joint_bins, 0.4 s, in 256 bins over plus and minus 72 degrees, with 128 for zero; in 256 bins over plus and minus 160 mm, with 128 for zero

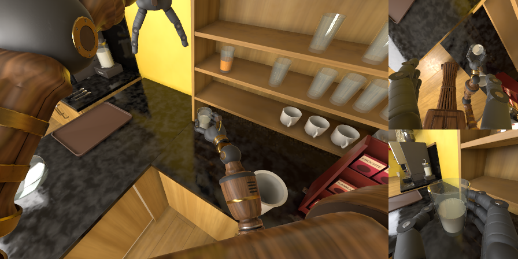R joints 0 -4 106 20 -25 67, 669 -180 266, 98 15 -11, 15 -99 0, 52, tips 0 -39 145, 23 32 147, 0 31 147, -23 29 147. L joints 112 -22 4 9 -114 114, 667 -23 612, 0 0 -100, 0 -100 0, 126, tips 0 76 145, 23 -74 147, 0 -74 147, -23 -74 147. Torso joints 921. Camera 129 -16 795, 67 -14 -73, -20 -98 0

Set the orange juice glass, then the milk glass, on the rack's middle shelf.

128 129 147 77 112 177 75 128 127 129 128 128 128 128 128 128 128 128 128 128 128 128 128 128 128 255 128 128 128 128 128 128 128 128 128 128 128 128 128
